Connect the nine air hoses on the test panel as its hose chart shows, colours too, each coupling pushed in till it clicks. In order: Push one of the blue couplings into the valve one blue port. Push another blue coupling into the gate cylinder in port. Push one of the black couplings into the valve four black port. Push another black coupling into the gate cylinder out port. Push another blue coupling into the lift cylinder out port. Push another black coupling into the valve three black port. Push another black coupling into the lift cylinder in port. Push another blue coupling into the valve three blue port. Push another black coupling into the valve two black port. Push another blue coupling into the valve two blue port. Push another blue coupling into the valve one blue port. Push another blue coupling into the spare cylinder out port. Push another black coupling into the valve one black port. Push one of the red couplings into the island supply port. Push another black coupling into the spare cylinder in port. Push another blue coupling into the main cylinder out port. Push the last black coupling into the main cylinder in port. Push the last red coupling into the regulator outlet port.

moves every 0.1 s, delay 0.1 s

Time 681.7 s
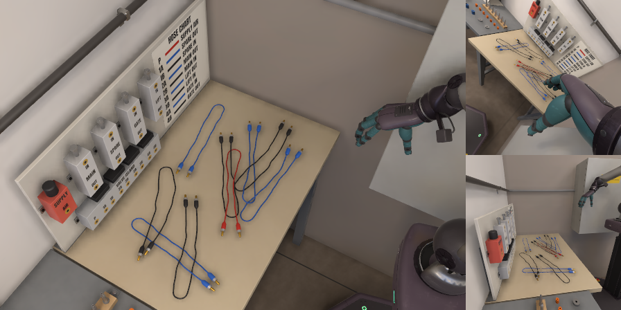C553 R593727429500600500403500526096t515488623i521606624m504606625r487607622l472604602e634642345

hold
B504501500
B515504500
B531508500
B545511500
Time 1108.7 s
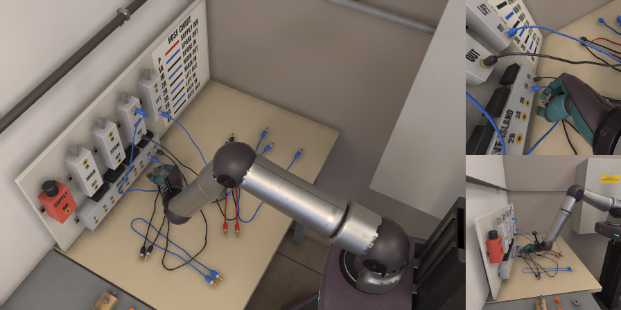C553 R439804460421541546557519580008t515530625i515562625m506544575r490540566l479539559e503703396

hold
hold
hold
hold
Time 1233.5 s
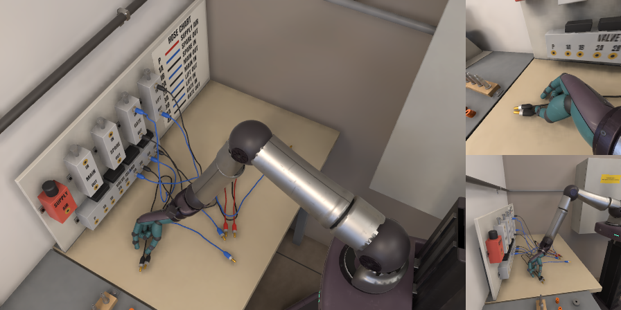C553 R435815402471571436409500541008t516530624i515563625m506543573r490540565l479540560e512702410

Rt498495501r500500501
Rt498496500i499503500
Rt498496500
hold
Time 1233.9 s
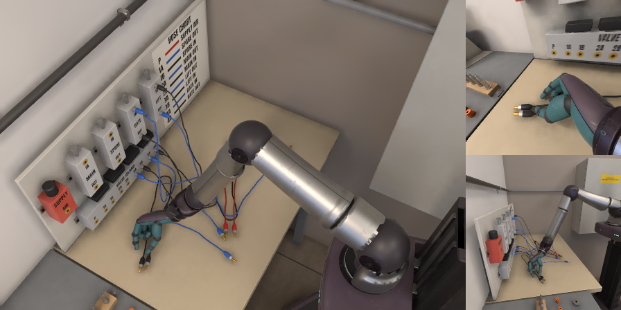C553 R435815401471571436409500541010t516529624i515565625m506543574r490540566l479539560e512702410

hold
Ri500502500
hold
Rt498498501
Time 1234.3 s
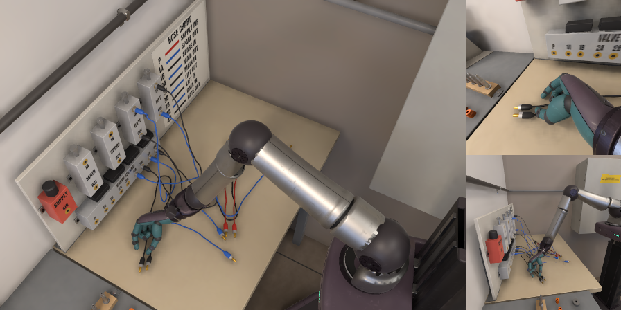C553 R435815401471571436409500541012t515527624i515565625m506544574r490540566l479539560e512702410

Ri499500500l500501500
Ri500499500
hold
hold
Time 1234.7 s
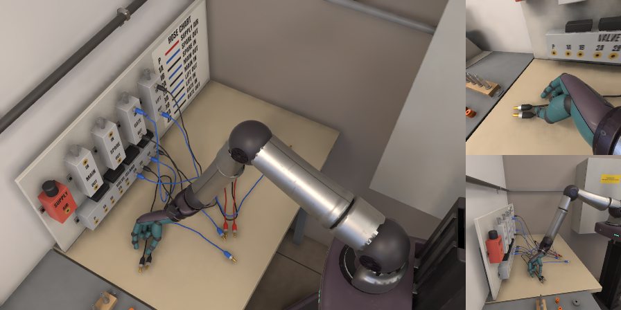C553 R435815401471571436409500541013t515528624i515566625m506544574r490540566l479539560e512702410

hold
Rl500500499
hold
Rt498498500
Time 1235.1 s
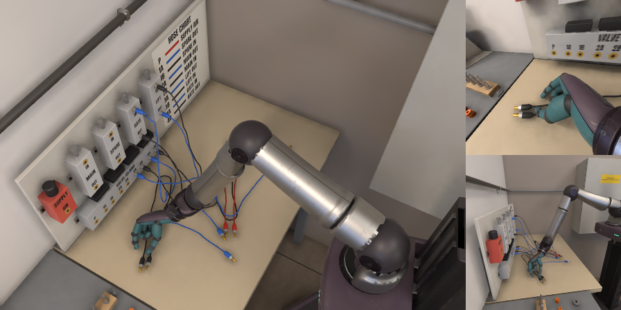C553 R435815401471571436409500541012t515528625i515566625m506544574r490540566l479539560e512702410

hold
Rl500499500
Rt498499500
Rl501500501
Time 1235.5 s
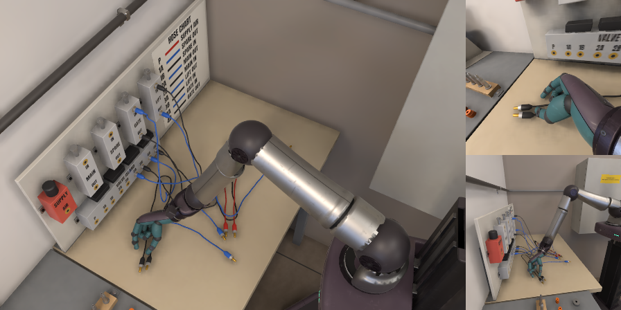C553 R435815401471571436409500541012t515527624i515566625m506544574r490540566l479539559e512702410

Rl501500501
hold
hold
Rt497499500
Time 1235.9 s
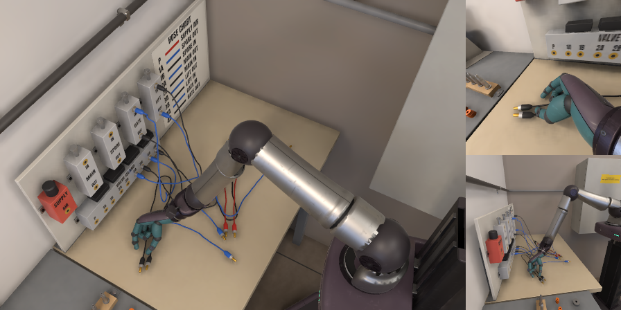C553 R435815401471571436409500541012t515528624i515566625m506544574r490540566l479539560e512702410

hold
hold
hold
hold
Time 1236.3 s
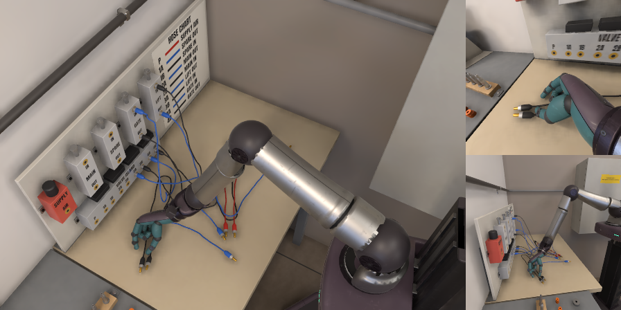C553 R435815401471571436409500541012t515528624i515566625m506544574r490540566l479539560e512702410

hold
hold
Rl500501500
hold
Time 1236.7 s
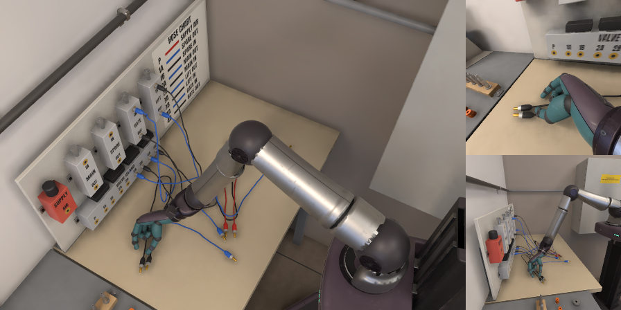C553 R435815401471571436409500541012t515528624i515566625m506544574r490540566l479539560e512702410

hold
R501501500t498499501
hold
Rl499500500
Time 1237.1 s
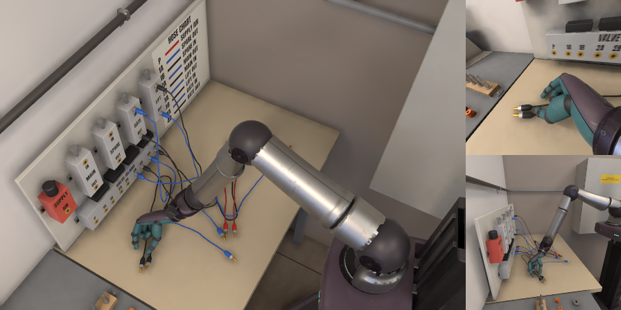C553 R435815401471571436409500541012t515528624i515566625m506544574r490540566l479540560e512702410

hold
Rl500499500
hold
Rt497499499
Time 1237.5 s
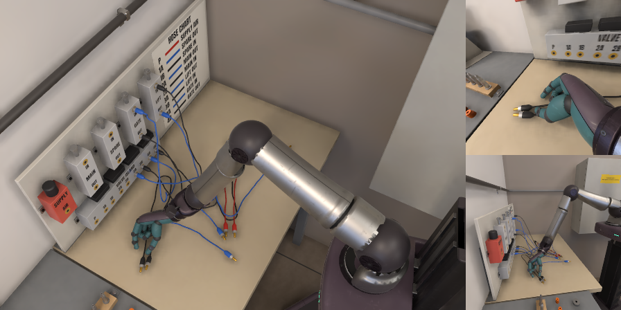C553 R435815402471571436409500541012t515528625i515566625m506544574r490540566l478539560e512702410

hold
Rt497500499
hold
hold
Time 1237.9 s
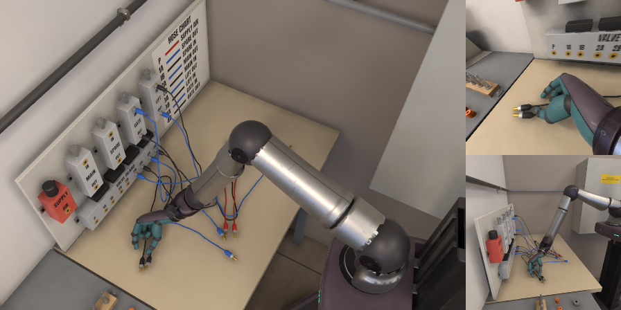C553 R435815401471571436409500541013t515527624i515566625m506544574r490540566l479539560e512702410

hold
hold
R503501499500495500500
R506501499500490500500l501501500
